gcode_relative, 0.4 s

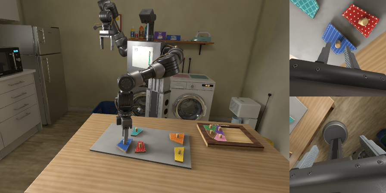R 360 -140 473, 0 0 -100, 0 -100 0, 110. L 613 338 63, 0 0 -100, 52 86 0, 36. Base. Camera 1127 900 543, -72 -62 -32, -66 75 5

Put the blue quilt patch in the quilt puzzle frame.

T2 G91 G1 X0.5 Y0.7 Z-7.3
